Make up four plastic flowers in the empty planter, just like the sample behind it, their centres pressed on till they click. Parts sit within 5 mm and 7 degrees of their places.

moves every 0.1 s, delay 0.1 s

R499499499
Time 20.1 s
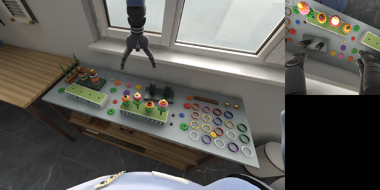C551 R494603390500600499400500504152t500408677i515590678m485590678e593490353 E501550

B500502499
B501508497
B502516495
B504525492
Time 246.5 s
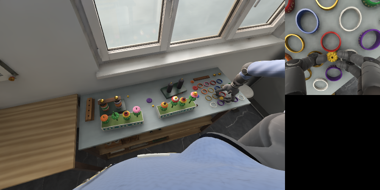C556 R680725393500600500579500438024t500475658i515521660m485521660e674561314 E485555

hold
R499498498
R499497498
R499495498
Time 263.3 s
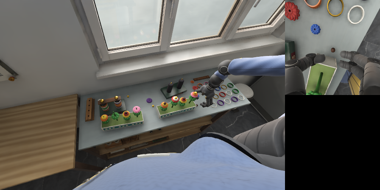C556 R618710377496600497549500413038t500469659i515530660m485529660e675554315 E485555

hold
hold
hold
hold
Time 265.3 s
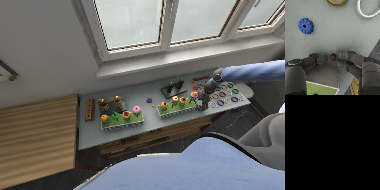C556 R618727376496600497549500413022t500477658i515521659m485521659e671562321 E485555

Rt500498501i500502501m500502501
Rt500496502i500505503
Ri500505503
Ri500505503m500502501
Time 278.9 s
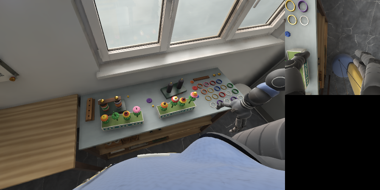C556 R633678324500600500525500403139t500418676i515580678m485580678e691557241 E485555

R496509504500508504500e500488508
R495515507500513505500
R495519510501516506500
R494521511501517507500
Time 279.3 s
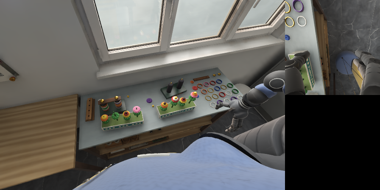C556 R631684328494600501508501400139t500418676i515580678m485580678e691554245 E485555

R494522510501518507500
R494522510501518507500e500505503
R494521510501518508500e499508502
R494520511501518508500
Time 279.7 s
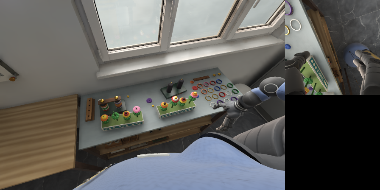C556 R629694332484599504481501402139t500418676i515580678m485580678e691555248 E485555

R494519509501516507500e500500507
R496515507501513505500e500495509
R497510504501509503500e500495507
R498504502501505502500e500496504
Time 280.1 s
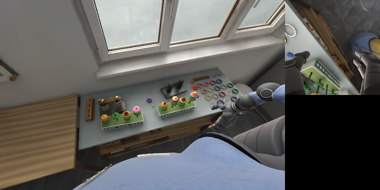C556 R627701336479597508463500407139t500418676i515580678m485580678e691555252 E485555

Re500500500
hold
hold
hold
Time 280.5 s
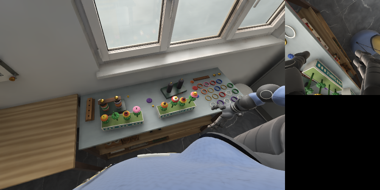C556 R627701336478597509461500408139t500418676i515580678m485580678e691554252 E485555

hold
hold
R498501511500500499500t500509500i500491500m500491500e499494522
R497503524499499498500t500513500i500488500m500487500e498492541
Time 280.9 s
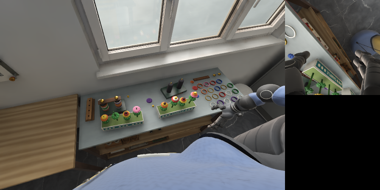C556 R627701338478597509461500408136t500420677i515578678m485578678e691554255 E485555

R496507539499498497500i500488500m500488500e495499554
R496509548499498496500t500507500i500488500m500488500
R496509554499498496500t500504500i500488500m500487500
R496508554499498496500t500505500i500488500m500487500
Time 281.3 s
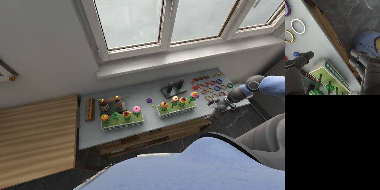C556 R626705356482598507464500407107t500432677i515562678m485562678e688554278 E485555

R496508555499498495500t500506500i500488500m500487500
R496508554499498495500t500508500i500488500m500488498
R495509554499498495500t500509500i500488495m500488493e476504562
R496509554499498495500t500510500i500488489m500488487e473504560
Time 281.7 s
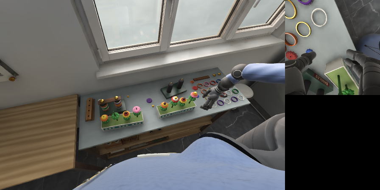C556 R625710379488599504467500406083t500441677i515547677m485545675e680556303 E485555

R496508555499498495500t500510500i500494492m500494492e471505557
R496509554499498495500t500510498i500496492m500496492e470511552
R496509554500498495500t500512490i500496493m500498495
R496509552500498495500t500512485
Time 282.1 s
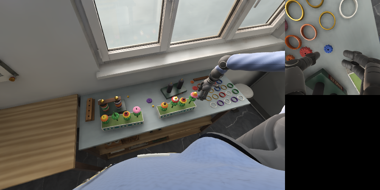C556 R625715402494600501470499405061t500454674i515538665m485537664e669559325 E485555

R497508551500498496500t500510494i500497499m500497499
R496507548499498496500t500510500i500492497m500492498
R497505536500499496500t500498502i500500499m500501500
R497503525t500499495i500502500m500502500e477506525
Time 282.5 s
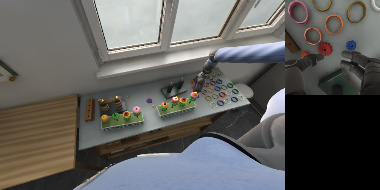C556 R624718420498600499473499404044t500466667i515532662m485532662e658563339 E485555

R500501511501500498500t500497495i500504501m500504501
hold
Rt500499498i500501500
Rt500500499
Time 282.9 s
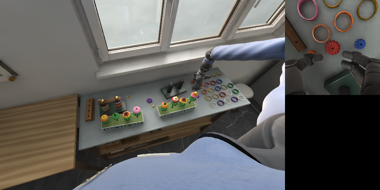C556 R624719425500600500473500404050t500462662i515535662m485536662e653563344 E485555

R500498499500500500500
hold
hold
R499498499
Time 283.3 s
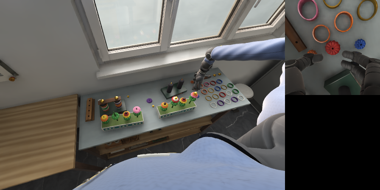C556 R624719425500600500473500404051t500463661i515536662m485536662e653563345 E485555

hold
hold
hold
hold
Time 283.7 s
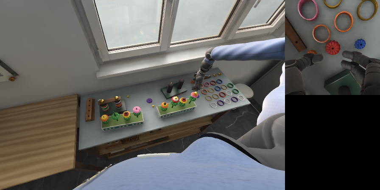C556 R624719425500600500473500404051t500463661i515536662m485536662e653563345 E485555

R500498498
hold
hold
hold
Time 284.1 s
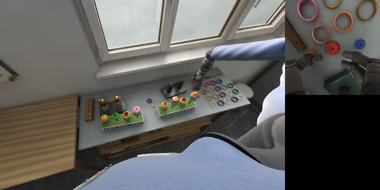C556 R624719425500600500473500404051t500463661i515536662m485536662e653563344 E485555

R507503497
R513509496
R512511496
R506510497
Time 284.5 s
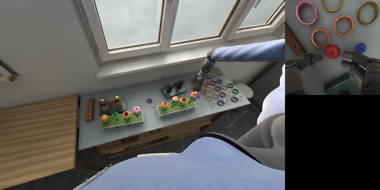C556 R628723424500600500473500404051t500463661i515536662m485536662e653565344 E485555

R502508499
R500507499
R499507499
R500507498
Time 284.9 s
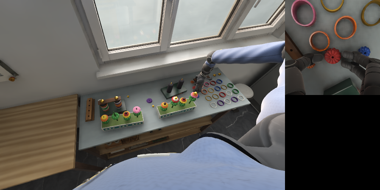C556 R629727424500600500473500404051t500463661i515536662m485536662e652567345 E485555

hold
R500501499
hold
hold
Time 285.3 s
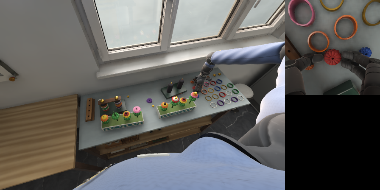C556 R629727424500600500473500404050t500463661i515536662m485536662e652567345 E485555

hold
Rt500505498i500495498m500495498
hold
hold
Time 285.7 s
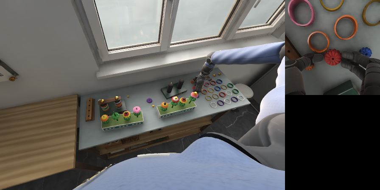C556 R629728424500600500473500404045t500465659i515533660m485533660e652568345 E485555

Rt500498501i500499500m500499500
Rt500500501i500498499m500498499
Rt500501500
hold
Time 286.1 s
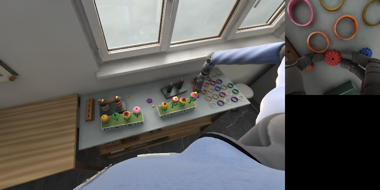C556 R629728424500600500473500404045t500465659i515532660m485533660e652568345 E485555

Ri500499500m500498500
hold
hold
hold
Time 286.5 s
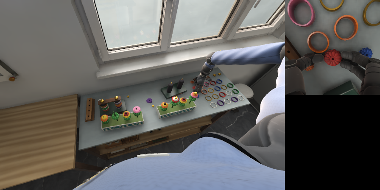C556 R629728424500600500473500404045t500465659i515532660m485533660e652568345 E485555

hold
R499491499
R499482499
R498470499
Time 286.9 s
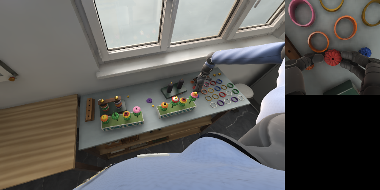C556 R629725424500600500473500404045t500465660i515532660m485533660e653566344 E485555

R497462497
R493452496e510479492
R489448493
R481446490
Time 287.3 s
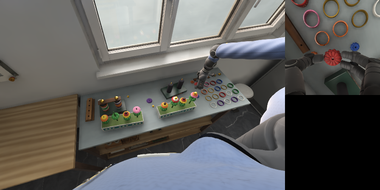C556 R626707423500600501473501404045t500465660i515532660m485533660e659557338 E485555

R475449487
R469454484
R465459481
R460464479e501489501
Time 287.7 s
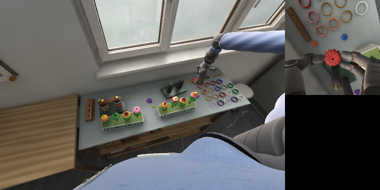C556 R615688417500600501473501404045t500465660i515532660m485533660e663551333 E485555

R456468478499499500500e498490504
R453472476499497500500e496491506
R452477475499494500500
R451481474499490500500
